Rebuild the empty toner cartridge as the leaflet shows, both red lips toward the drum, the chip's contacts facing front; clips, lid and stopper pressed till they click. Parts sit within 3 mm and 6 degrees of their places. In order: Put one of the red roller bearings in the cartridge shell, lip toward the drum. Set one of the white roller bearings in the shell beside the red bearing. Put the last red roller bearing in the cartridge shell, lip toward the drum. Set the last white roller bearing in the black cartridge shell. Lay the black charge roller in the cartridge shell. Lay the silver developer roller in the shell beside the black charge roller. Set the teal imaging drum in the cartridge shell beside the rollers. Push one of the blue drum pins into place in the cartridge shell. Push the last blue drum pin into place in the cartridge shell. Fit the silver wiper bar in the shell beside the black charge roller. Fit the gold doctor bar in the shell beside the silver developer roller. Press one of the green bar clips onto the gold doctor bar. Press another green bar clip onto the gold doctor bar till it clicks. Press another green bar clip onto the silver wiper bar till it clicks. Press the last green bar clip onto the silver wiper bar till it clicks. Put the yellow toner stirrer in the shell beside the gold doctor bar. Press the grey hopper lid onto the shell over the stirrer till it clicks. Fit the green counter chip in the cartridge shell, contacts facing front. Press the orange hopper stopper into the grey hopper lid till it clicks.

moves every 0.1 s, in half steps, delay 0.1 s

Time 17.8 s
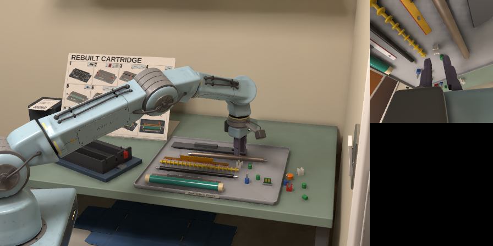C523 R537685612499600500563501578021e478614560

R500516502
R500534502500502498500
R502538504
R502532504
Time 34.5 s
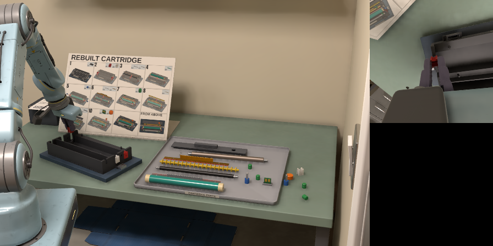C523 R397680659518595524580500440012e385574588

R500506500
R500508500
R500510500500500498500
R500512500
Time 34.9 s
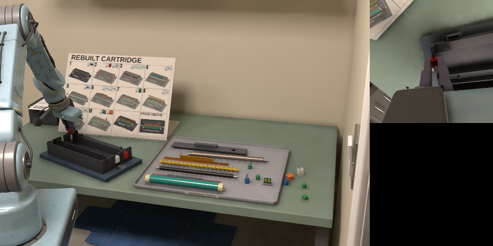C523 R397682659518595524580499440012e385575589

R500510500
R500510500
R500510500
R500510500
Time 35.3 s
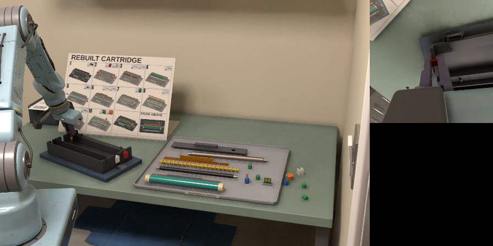C523 R397684659519595524580499440012e384576590

R500510500
R500512500
R500512500500500500510
R500508500500500500506
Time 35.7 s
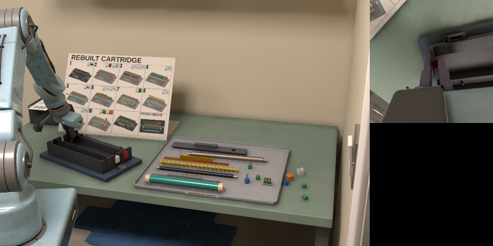C523 R397687659519595524580499440013e383578591

hold
hold
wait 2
R500486500
R500468500500502500500
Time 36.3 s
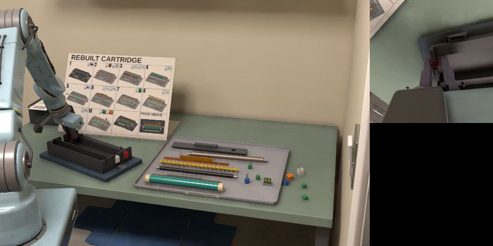C523 R397687659519595524580499440018e383577591

R512450497502508502500
R529444489504516502503
R564452478506534503500
R595472469511552507500
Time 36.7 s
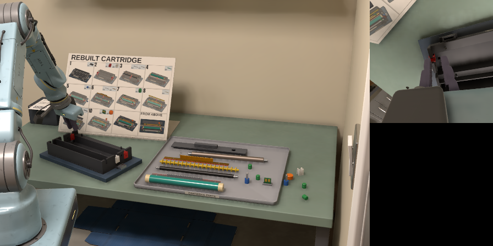C523 R402676658520595524574501433020e386571585

R615488467515562507500
R613496465517562506500
R609502465517560506500
R615504463517562506500
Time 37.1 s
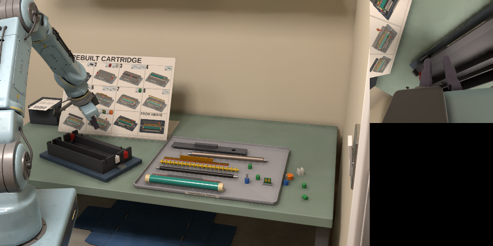C523 R426674650526593524536513408021e393568583

R611504465519560506500
R611504463521560506500
R615504463521562508500
R611504465521560508500
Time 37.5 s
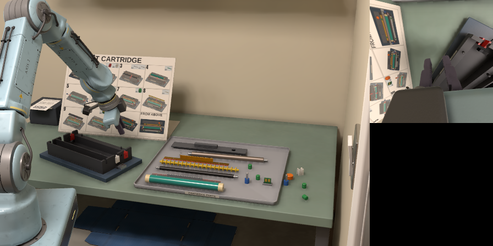C523 R448675643532592524496526404021e399569583

R611504465523558506500
R615502463525560506500
R613502463525558506500
R609504463525556506500
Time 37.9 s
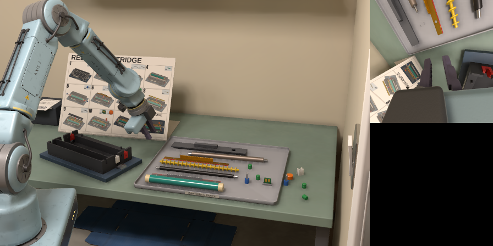C523 R474675635538589523452541422021e411572584

R615504463527558505500
R613504463529558505500
R613502463529558505500
R613502463531556505500
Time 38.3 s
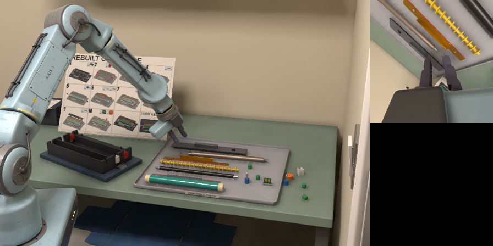C523 R501677626545586522421551466021e428578583

R611504465531554505500e571528483
R613504463531554505500
R613502463533554505500
R613502463535554505500
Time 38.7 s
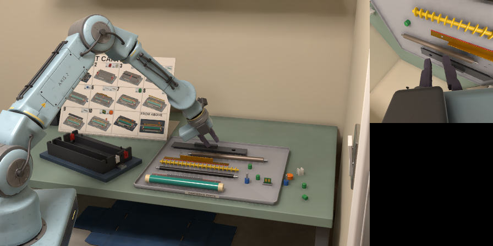C523 R523677619550584521414550507021e440583581

R613502465537554505500
R611502465537554505500
R613502463537552505500
R615504463538552502500
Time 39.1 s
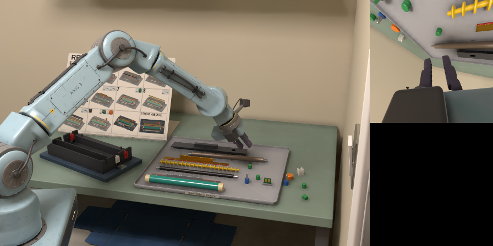C523 R548678612556580521425538554021e453594579

R613506465538552502500
R609506467539550504500
R596512471534542503500
R582520474530534501500
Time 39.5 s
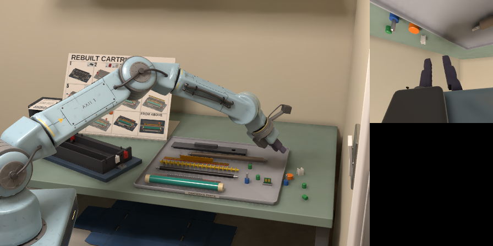C523 R573679604562576520453515587021e466612575

R551528487520520500500
R525528494510510499500
R508516499
R502506500
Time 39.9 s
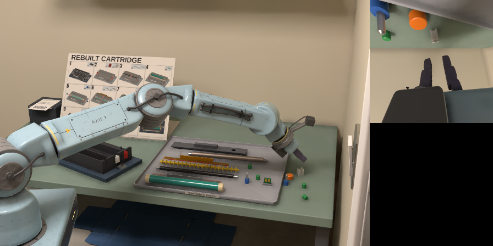C523 R585685600564574520470500596021e476628569

R500500502500500500500
hold
hold
R498516504
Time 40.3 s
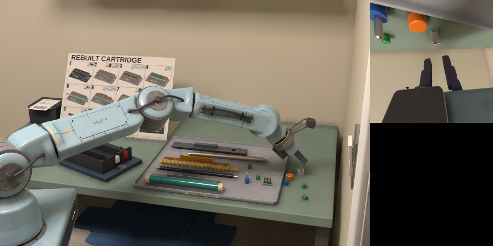C523 R586685600565574520471500596021e476628569

R497534506500498500500
R497540506
R498532504
R499524506
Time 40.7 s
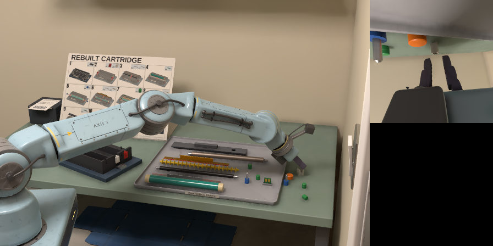C523 R585692601564574520470500595021e476633569

R499520506
hold
R500502500
R500500500500500500488
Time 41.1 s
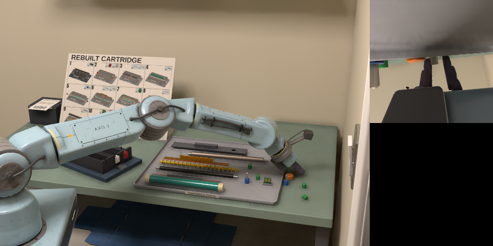C523 R585695602564574520470500595021e476635569

hold
hold
R500498500500500500495
hold
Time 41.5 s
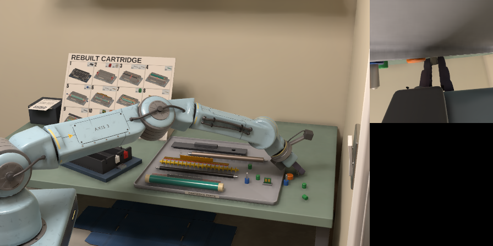C523 R585696602564574520470500595012e476635569

hold
R500500500500500500504
hold
hold
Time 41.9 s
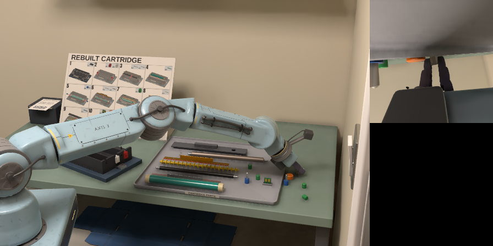C523 R585695602564574520470500595012e476635569

hold
hold
R500478500
R496456500498498500500
R473444507486488501500
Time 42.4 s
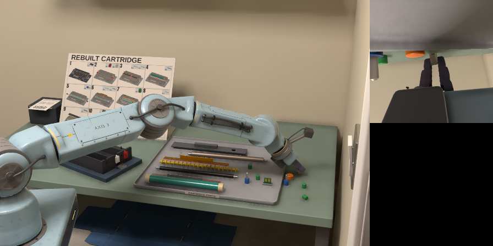C523 R585691602564574520469501595012e476632570

R443446514474478504500
R416460522463468508500
R398476526455460508500
R392490526453454511500
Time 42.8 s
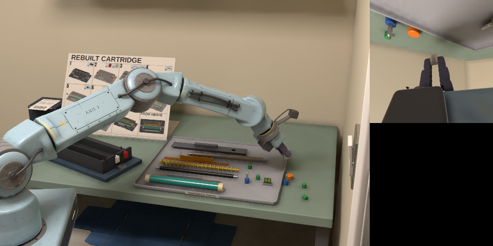C523 R568682606557581515447522582012e464614579

R392494526453452513500
R392498526455452514500
R392498528459452514500
R392498526459450516500
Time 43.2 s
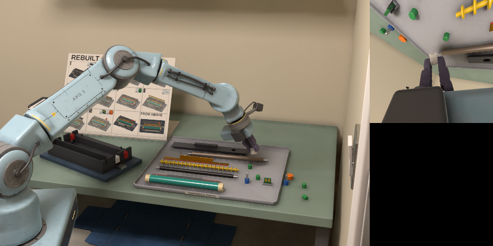C523 R545680612546589506420538547012e449602586

R392498526460448518500
R392498528464448520500
R394498526466450521500
R394498526468448521500
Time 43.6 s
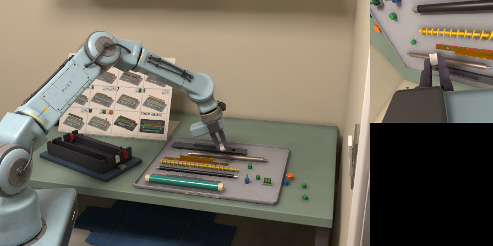C523 R521679617532594496405533501012e437594590

R390498529468446523500
R390496529470444525500
R394498526472444527500
R392496526475444529500
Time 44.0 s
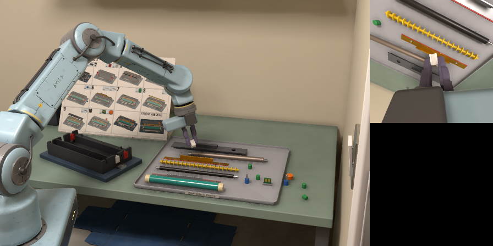C523 R500679623521597487409514462012e429590591

R390496529477444530500
R392496528481444530500
R390496529481444532500
R390496529483444534500
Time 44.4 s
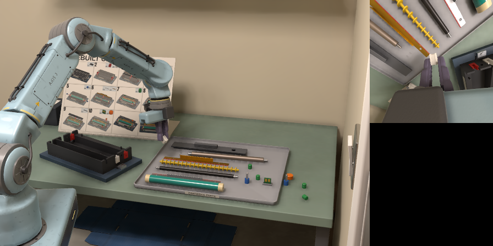C523 R474677629505597476437484424012e421585592

R392494528485446536500
R396494526487448535500
R392494528490446537500
R394494528494448539500
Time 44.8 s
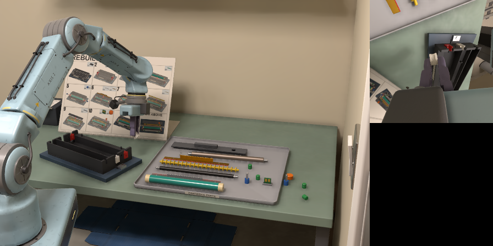C523 R453676635493594467474466410012e418585593

R392494526496448541500
R394494526496448541500
R392494528498450542500
R392494528500450544500
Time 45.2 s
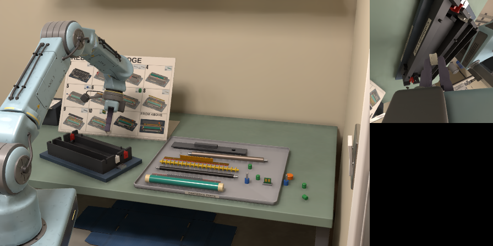C523 R429674640479588458522462410012e416587595

R394494526502452546500
R394496528504454546500
R398498526504456546500
R404504525506460544500
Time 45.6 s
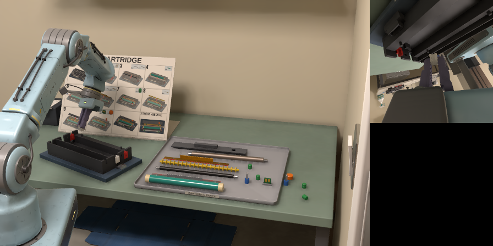C523 R403673647465578449567482428012e413596600

R422512522508468537500
R449522513504480524500
R475526506501490512500
R490516503
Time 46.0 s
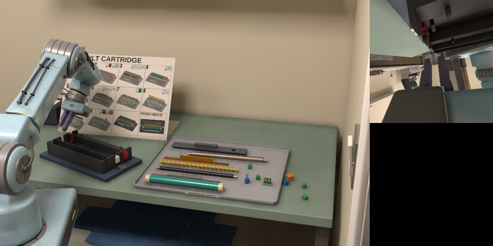C523 R391677650459573445580499440012e411604605

R498506500
R500500498502500500500
R502500500
hold
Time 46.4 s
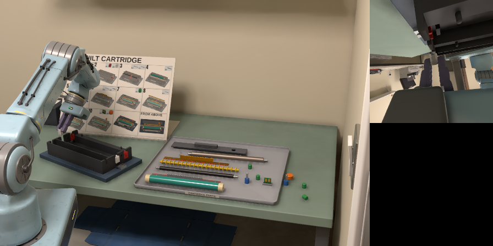C523 R390678650459573445580500440012e411604605

hold
R500506500
R500510500498500500500
R500508500
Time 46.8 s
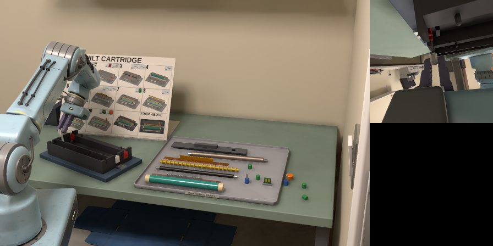C523 R391679650459573445580500440012e411604605

R502506498
R502504498
R500506500
R500510500
R500514500
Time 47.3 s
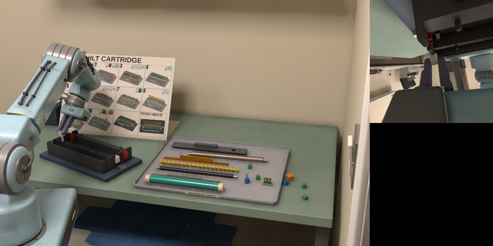C523 R391680650459572444580500440012e411606605

R500500500
hold
hold
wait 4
R498502502
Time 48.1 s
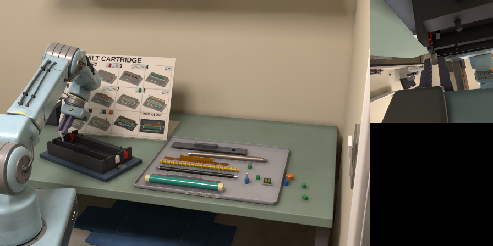C523 R391680650459572444580500440012e411605605

hold
R500504500
hold
R500502500502500500500
